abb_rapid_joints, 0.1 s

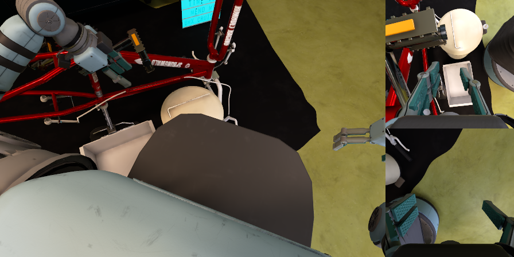R joints 31 24 83 22 -114 -3, 429 -354 509, 0 0 -100, 0 -100 0, 120. L joints 10 62 117 74 -90 -29, 373 342 611, 28 -24 -93, -81 -58 -10, 42. Torso joints 13. Camera 78 22 1072, 40 15 -90, 35 -94 0
T_ROB_R: MoveAbsJ [30.9,23.8,82.5,22.3,-114.1,-3.3], vmax, fine, tool0;
T_ROB_R: g_MoveTo 119.9;
T_ROB_L: MoveAbsJ [9.7,61.6,116.7,74.0,-90.0,-29.0], vmax, fine, tool0;
T_ROB_L: g_MoveTo 41.8;
Set_torso [12.6];

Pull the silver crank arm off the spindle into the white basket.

T_ROB_R: MoveAbsJ [30.9,23.7,82.6,22.2,-114.1,-3.3], vmax, fine, tool0;
T_ROB_R: g_MoveTo 120.0;
T_ROB_L: MoveAbsJ [12.9,68.9,102.0,85.5,-85.0,-39.9], vmax, fine, tool0;
T_ROB_L: g_MoveTo 46.0;
